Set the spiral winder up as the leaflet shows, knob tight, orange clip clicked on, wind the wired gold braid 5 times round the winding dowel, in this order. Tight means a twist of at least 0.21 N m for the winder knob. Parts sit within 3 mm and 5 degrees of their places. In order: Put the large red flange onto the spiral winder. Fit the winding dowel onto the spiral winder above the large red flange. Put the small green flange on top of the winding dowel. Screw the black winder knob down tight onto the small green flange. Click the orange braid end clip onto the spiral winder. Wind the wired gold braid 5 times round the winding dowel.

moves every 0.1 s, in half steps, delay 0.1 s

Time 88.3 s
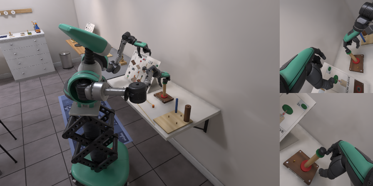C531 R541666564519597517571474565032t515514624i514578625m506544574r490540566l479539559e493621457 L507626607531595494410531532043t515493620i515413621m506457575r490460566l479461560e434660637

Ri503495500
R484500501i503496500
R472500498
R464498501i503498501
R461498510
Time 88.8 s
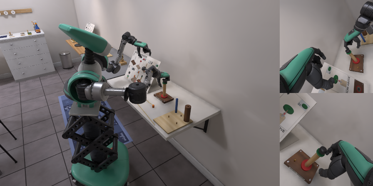C531 R539666563519597517572474565032t515514624i515578625m506544574r490540566l479539559e492621455 L507626607531595494410531532043t515493620i515413621m506457575r490460566l479461560e434660637

R463498523i504499501e502494513
R471498535
R489498534i501506500
R504502531i499506500
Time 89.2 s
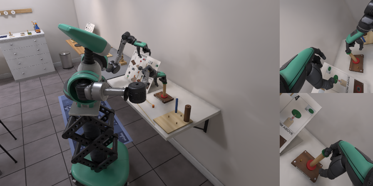C531 R533666567519597518571474566031t515514624i518575626m506544574r490540566l479539559e493621459 L506625608531595494410531532043t515493620i515413621m506457575r490460566l479461560e434660637

R518500522i497504500
R525500515
R528498505
R530498491i498503499
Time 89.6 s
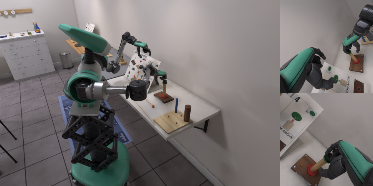C531 R536666572518597518570475567032t515514624i517578626m506544574r490540566l479539559e493621463 L507626608531595494410531532043t515493620i515413621m506457575r490460566l479461560e434660637

R527500479
R521500471i497501499
R509498467
R496498466i498495500e497492471
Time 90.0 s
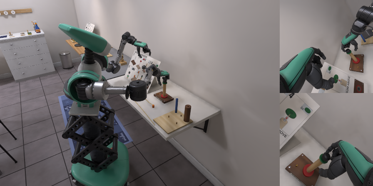C531 R541666568518597518570475566036t515514624i515585625m506544574r490540566l479539559e493621460 L507626608531595494410531532043t515493620i515413621m506457575r490460566l479461560e434660637

R482498474i499493500
R473498482i501491500
R467498494i502490500
R463498506i503488500
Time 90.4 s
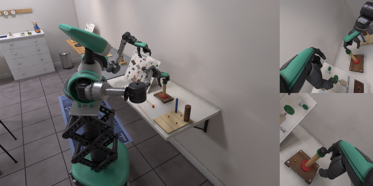C531 R539666563519597517571474565037t515513624i512586625m506544574r490540566l479539559e492621455 L507626607531595494410531532043t515493620i515413621m506457575r490460566l479461560e434660637

R462498522i503490500
R465500537
R480504541i502501501
R504502534i501504501
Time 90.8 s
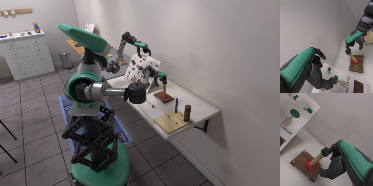C531 R533666567519597518571474566030t515513624i515573625m506544574r490540566l479539559e493621459 L506625607531595494410531532043t515493620i515413621m506457575r490460566l479461560e434660637

R519500524i500506501
R526500513i499505500
R528498502i499505500
R529498492i498504500
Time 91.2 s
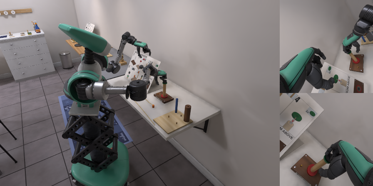C531 R536666572518597518570475567032t515514624i516578626m506544574r490540566l479539559e493622463 L507626608531595494410531532043t515493620i515413621m506457575r490460566l479461560e434660637

R527500479e499494488
R520500469i498501499
R508500465
R494500467i499496499
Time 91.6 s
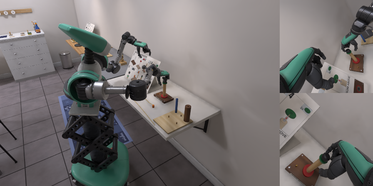C531 R541666568519597518570474566036t515514624i515586625m506544574r490540566l479539559e493621460 L507626608531595494410531532043t515493620i515413621m506457575r490460566l479461560e434660637

R491498477i499493500
R492498488i500490500
Ri501490500
Ri502490500
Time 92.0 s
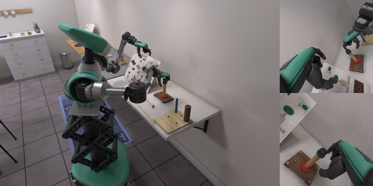C531 R540666564519597518571474566036t515513624i512585625m506544574r490540566l479539559e493621457 L507626608531595494411531532043t515493620i515413621m506457575r490460566l479461560e434660637

Ri503490500
Ri503490500
Ri503490500
Ri503490500
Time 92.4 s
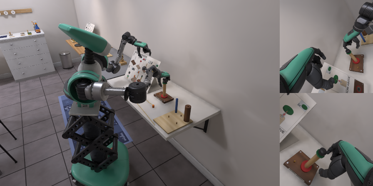C531 R541666564519597518571474566034t515513624i513582625m506544574r490540566l479539559e492621457 L507626608531595494410531532043t515493620i515413621m506457575r490460566l479461560e434660637

Ri503491500
Ri504492500
hold
hold
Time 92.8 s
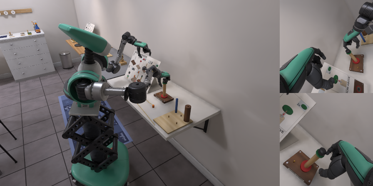C531 R541666564519597518571474565033t515514624i514579625m506544574r490540566l479539559e492621457 L507626607531595494410531532043t515493620i515413621m506457575r490460566l479461560e434660637

Ri503494500
Ri503495500
R485502503
R476502500i503496500
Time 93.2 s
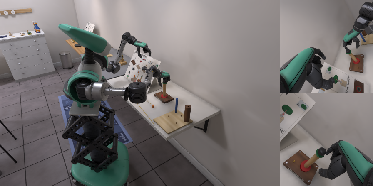C531 R541666564519597517571474565032t515514624i515578625m506544574r490540566l479539559e492621456 L507626607531595494410531532043t515493620i515413621m506457575r490460566l479461560e434660637

R466500499
R461500507i503497500
R462502519
R466502531i503501501
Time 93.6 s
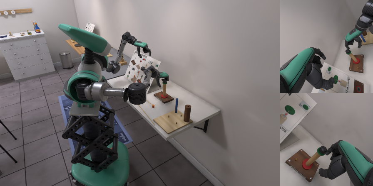C531 R536666563519597518572474565030t515514624i515573625m506544574r490540566l479539559e492621455 L507625607531595494411531532043t515493620i515413621m506457575r490460566l479461560e434660637

R479504536i502506501
R498502533i500506501e503494529
R513500525i500506500
R523498516i498504500
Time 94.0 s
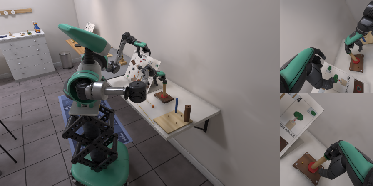C531 R533666570519597517571475566032t515514624i518578626m506544574r490540566l479539559e493621461 L507626608531595494410531532043t515493620i515413621m506457575r490460566l479461560e434660637

R527500508
R528500498
R527498483i497501499
R519498475
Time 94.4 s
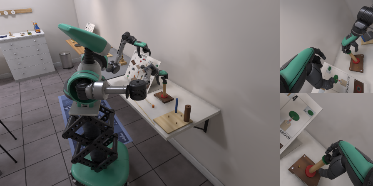C531 R539666571518597518570475567034t515514624i517582626m506544574r490540566l479539559e493621462 L507626608531595494411531532043t515493620i515413621m506457575r490460566l479461560e434660637

R511500470i497497499
R498500470i499495500
R492500474i500493500
R490500485i501492500
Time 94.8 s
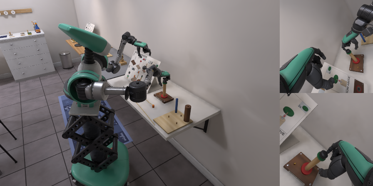C531 R541666566519597518570474566037t515513624i513586625m506544574r490540566l479539559e493621457 L507626608531595494411531532043t515493620i515413621m506457575r490460566l479461560e434660637

Ri502490500
Ri502491500
Ri503490500
R500502500t500503500i502493500
R510502498
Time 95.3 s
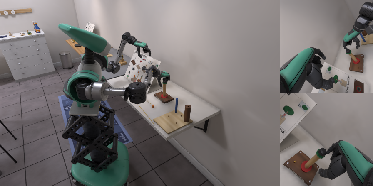C531 R540666564519597518571474566035t515513624i513583625m506544574r490540566l479539559e492621457 L507626608531595494410531532043t515493620i515413621m506457575r490460566l479461560e434660637

R517502500497496502500t500501500i501498500
R521500510493486507500t501509499i502490500m500500499r500500499l500500499
R521494520488476511500t501520496i502481497m500500497r500500497l500500497
R514492524486470512500t500499500i500499500m500500501r500500501l500500501e504482544
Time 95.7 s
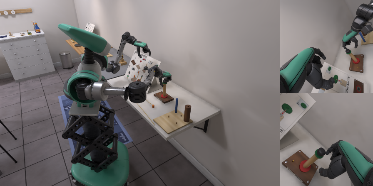C531 R544666565514598515567479571025t515519624i515575625m506544574r490540565l479539559e493620461 L507626608531595494410531532043t515493620i515413621m506457575r490460566l479461560e434660637

R507492527485470510500t499493501m500500501r500500501l500500501
R499492527485470510500i499513502
R494494526484472509500i500505501
R489500522486472507500i500501500
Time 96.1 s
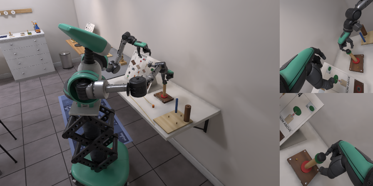C531 R545665570504600507551492585029t515517624i515578625m506544574r490540566l479539559e493619472 L507626608531595494410531532043t515493620i515413621m506457575r490460566l479461560e434660637

R488504518487474506500
hold
hold
hold
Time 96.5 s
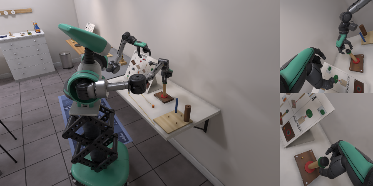C531 R543665573500600500539500592030t514516624i515577625m506544574r490540566l479539559e493620478 L507626608531595494410531532043t515493620i515413621m506457575r490460566l479461560e434660637

hold
R501500497499500498500
R502502496t501504500i500498500
Rt501506500i500495500
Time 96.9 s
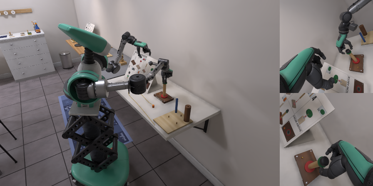C531 R543665573500600500539500592030t514516624i515577625m506544574r490540566l479539559e493620478 L507626608531595494411531532043t515493620i515413621m506457575r490460566l479461560e434660637

hold
Rt500505500i500496500
Rt500504500i500496500
Rt500504500i500496500
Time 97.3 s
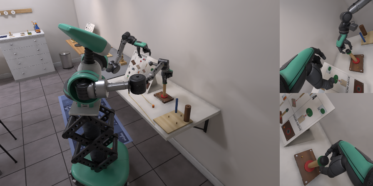C531 R544665573500600500539500592021t515522625i515573625m506544574r490540566l479539559e493620477 L507626608531595494411531532043t515493620i515413621m506457575r490460566l479461560e434660637

Rt500504500i500496500
Rt500505500i500496500
Rt499500500i500496500
Rt500502500i500499500
Rt501515496i502487497m500500499r500501499l500500499
Rt503528490i504475491m500500497r500500497l501500497
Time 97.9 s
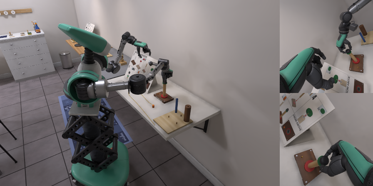C531 R544665573500600500539500592015t515526625i515567625m506544573r490540565l479539559e493620477 L507626608531595494411531532043t515493620i515413621m506457575r490460566l479461560e434660637

Rt504536485i506467486
Ri505468486m500500497r500500497
Rt503535486i506467486m500500497r500500497l501500497
Rm500500497
Rm500500497r500500497
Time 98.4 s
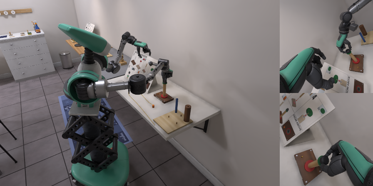C531 R544665573500600500539500592013t516527624i515567625m507544569r491540561l479539555e493620477 L507626608531595494411531532043t515493620i515413621m506457575r490460566l479461560e434660637

Rm500500497r500500497l500500498
R500498500500514500500
R500498500500528500500t503535485m500500497r499501498l500501498
R500498500500534500500
